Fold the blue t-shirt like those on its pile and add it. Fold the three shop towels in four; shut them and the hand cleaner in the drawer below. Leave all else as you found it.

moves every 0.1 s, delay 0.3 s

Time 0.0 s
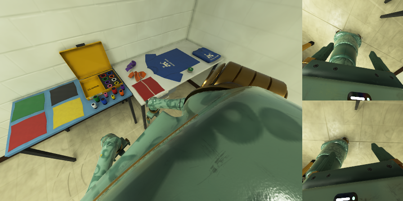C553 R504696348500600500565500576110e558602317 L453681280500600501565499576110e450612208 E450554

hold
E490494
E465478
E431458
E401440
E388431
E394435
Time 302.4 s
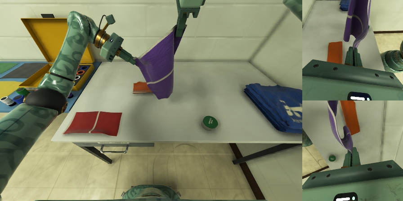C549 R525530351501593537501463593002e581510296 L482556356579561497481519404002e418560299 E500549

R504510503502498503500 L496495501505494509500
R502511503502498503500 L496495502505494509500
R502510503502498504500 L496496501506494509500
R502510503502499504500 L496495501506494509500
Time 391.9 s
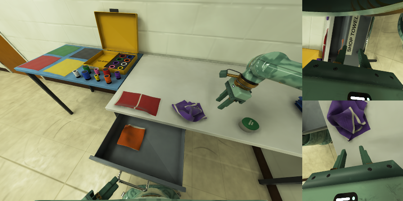C548 R584598328481598505526500596040e630541262 L460634257556538574489591461036e402569165 E500549

L482481519504505497500
L496482520500510496500
L505483521497513496500
L509484520496514497500
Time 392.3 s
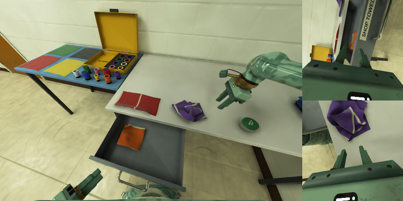C548 R584598328481598505526500596040e630541262 L446625263559528576492595471036e397566167 E500549

R499500499 L510484521495514497500
R498501497501498499500 L510485524496512499500
R496502495502495499500 L510487530497509503500
R493504492503492498500 L511489535498506507500
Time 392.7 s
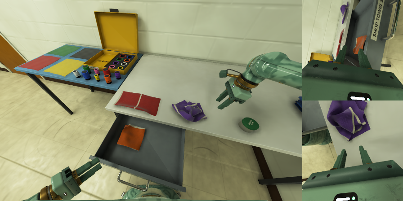C548 R584598328481598505526500596040e630541262 L448618272573527563491595469036e378565185 E500549

R491504490504490498500 L512490537499503509500
R493504492504491498500 L508493530499501508500
R496502495503494499500 L504496518500500506500
R497501496 L503497511500500504500
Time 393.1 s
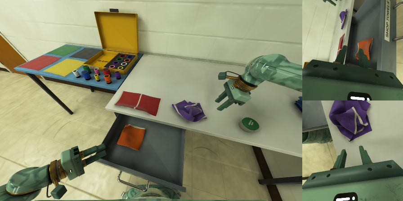C548 R582599326483598507518496598040e630542261 L453613285579534552482592466036e365560213 E500549

R497500496501497500500 L503497510500500503500
R497501497501497499500 L503497511500500503500
R498501497501497499500 L502497511500500503500
R498501496501497499500 L501497511500500503500
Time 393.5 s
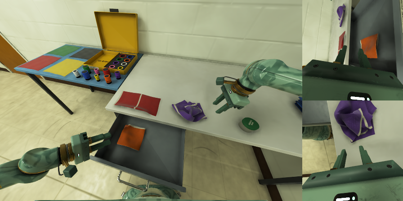C548 R580600324484598509511492599040e631542260 L455611293576540551475591466036e362555227 E500549

R497501496501497500500 L501497511500501503500
R497501496502496499500 L502497513500501503500
R497501497502496499500 L503496515500500504500
R496501496502496499500 L504496515500500504500
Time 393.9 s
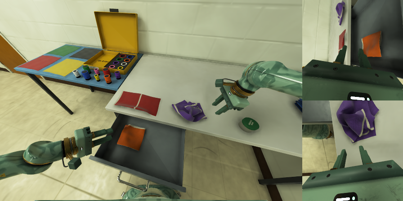C548 R579601322485598510506491599040e631542259 L456611297574543551471589466036e362552234 E500549

R496501496502496499500 L505496515499501504500
R496502495502496499500 L505496515499501504500
R496502495502495499500 L508495519499501506500e505504520
R495503494503492499500 L516494524498502508500
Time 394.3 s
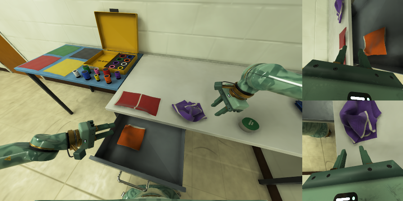C548 R577602321485598512500488599040e631543259 L458609303573547550466588466036e363552241 E500549

R496504496503491498500 L527494526497504510500
R497504498503492498500 L536496523497505511500
R499504500503494499500 L540498518496506511500
R500503500503494499500 L542498516495506511500
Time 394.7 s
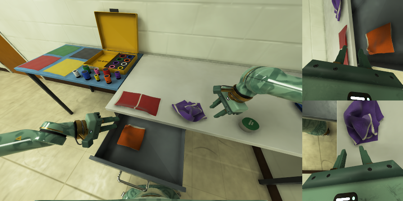C548 R575603319486598514490484598040e632543258 L463607312569555547457583465036e367554254 E500549

R500503500503493498500 L542497516495506510500
R499503501503493498500 L542498516496505510500
R499503501503494499500 L541498516496505511500
R499503500503494499500 L541497516496506511500
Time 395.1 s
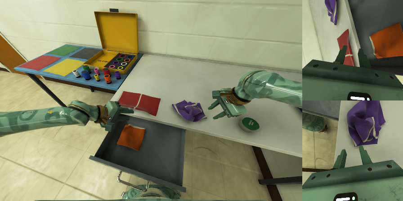C548 R575604319487598517481481596040e632544258 L480607319563568537441573465036e380556276 E500549

R500504500503494499500 L541497516496506511500
R499504500503494498500 L541497516496506510500
R499503500503493498500 L541497517496506511500
R499503501503493499500 L541497517496506511500
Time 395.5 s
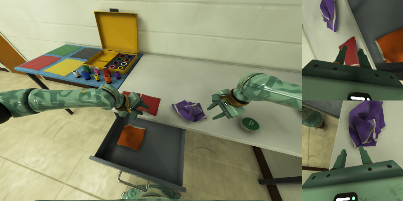C549 R574606319487597520471477593040e632545257 L497606326554579527428561466036e400551294 E500549

R500503501503494499500 L540497516496505510500
R500503500503494499500 L540497516496505510500
R499505500502494499500 L538502516496506510500
R499509502 L536512516496506511500
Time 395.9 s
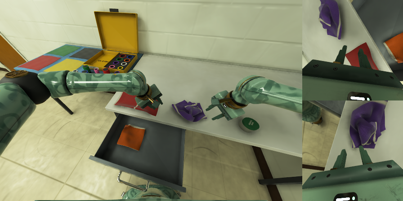C549 R574608320487597523462474589040e632545257 L514606333543589518417546470036e425546304 E500549

R498512503 L530519514497505510500
R498511502 L522519510498504507500
R498507501 L513513506499502505500
L505506503
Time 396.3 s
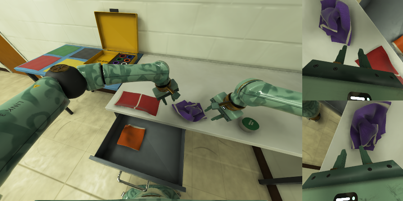C548 R574611320487596524456473586040e632547257 L530609340529595508408531475036e451547304 E500549

R500500500 L500502501
hold
hold
hold
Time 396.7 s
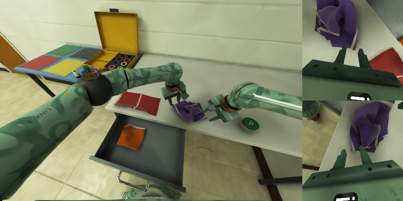C548 R573613321487596524456473586040e631548258 L535613342524597506406524477036e460549302 E500549

hold
R499502500 L500502500
R499504501 L501504501
R499505501 L501505501
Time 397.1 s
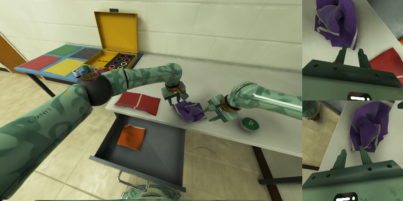C548 R573613321487596524456473586040e631548258 L535613342524597506406525477036e460549302 E500549

R499505501501499499500 L501505500
R499505500 L501505499
R499505501 L501505499
R499505501 L502506500
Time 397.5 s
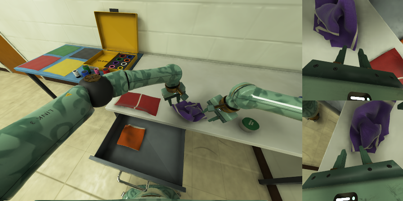C549 R573616322488596524456473585040e631549259 L535615342524597506406525477036e461551301 E500549

R499506501 L502506500
R500506501 L501505500
R500505501 L501505500
R499505501 L501505500500501500500
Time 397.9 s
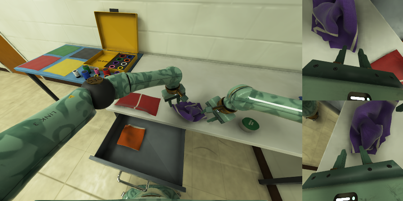C549 R573618322488596525455472585040e630550260 L536618342524597506406525477036e462552300 E500549

R499505501 L501505500
R499505501 L501505501
R499505500 L501505500e504500498
R499505500 L501505500
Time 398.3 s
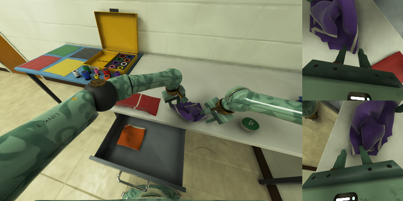C549 R573620323488596525455472585040e630551260 L536620343524597506406525478036e464554300 E500549

R499505501 L501505500
hold
R500501500
R500500500
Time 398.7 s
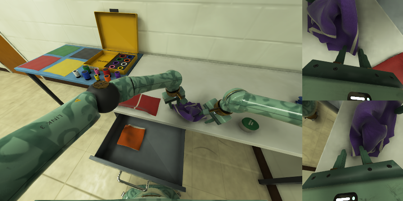C548 R572623324488596525455473585040e629552261 L537623343524597506406525478036e465555299 E500549

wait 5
R500499499499500501500 L500498499
R500499499498500502500 L501497499500501501503
R500499499496500503500 L501495497
R499498498495499504500 L501494496500502502500
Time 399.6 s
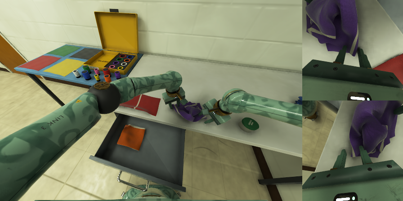C548 R572623324488596524455473585040e629552261 L537623343524597506406525478036e465555299 E500549

R499498498494499504500 L500494496499502502500
R499498499494499504500 L501495496499502502500
R499499498493499504500 L501497496500502503500
R499499498493499504500 L501499495500502503500
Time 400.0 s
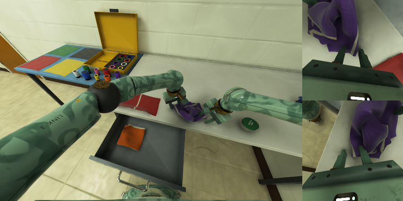C549 R572623323483597518456476586040e629552262 L537622342522597505405523480039e466554299 E500549

R499499498494498504500 L501500495499502502500
R498500498494498504500 L501500496499502502500
L500503497
R499502499498500501500 L500507498500501501500
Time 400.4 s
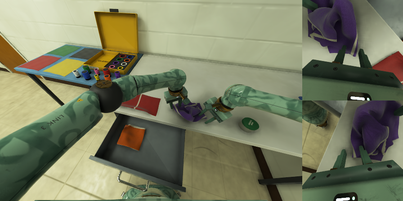C548 R572623322477597509456482588040e628552263 L538621340519598504403519482039e468553298 E500549

R500502499 L500507499
L500505499
R500500500
L500501499
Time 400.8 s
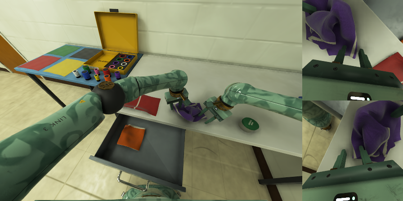C548 R571623322474596504455485588040e628552264 L538623339517599503403517484039e470554297 E500549

hold
R500500499
hold
R500500499500500500495
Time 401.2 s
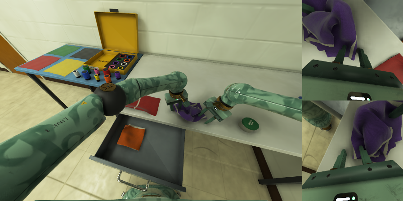C549 R572624322474596504455485588040e628552264 L538624339517599503403517484039e470555297 E500549

hold
hold
R500499500
R499499500500500500495 L499500500500500500493
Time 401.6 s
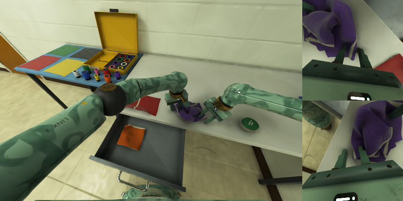C548 R572624322474596504455485588035e628552264 L538624339517599503403517484039e470555297 E500549

R499500501
R499500501500500500495 L500500500500500500487
hold
R499500500500500500496 L500500499500500500493
R499500501
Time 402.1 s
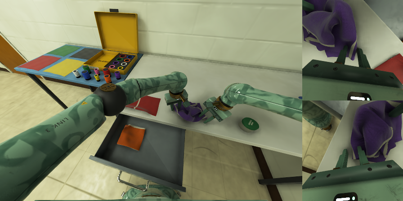C548 R571624322474596503455485588025e627552264 L538624339517599503403517484026e470555297 E500549

hold
hold
R500500500500500500497 L500500499500500500497
L500500499500500500496
